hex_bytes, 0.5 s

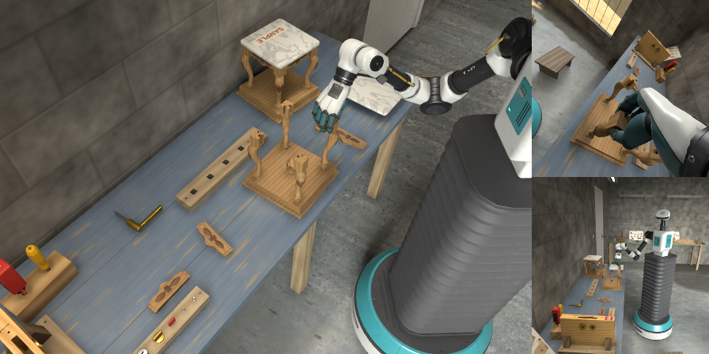R 199 1023 998, -1 100 0, -59 -1 -80, 26, tips 14 25 124, 21 66 126, 4 67 126, -12 60 122, -28 62 109. Base. Camera 1268, 0 79 62, 100 0 0

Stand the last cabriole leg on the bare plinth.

80C7FB897800800800E28800800800800800800800800800800800800800800800800800800
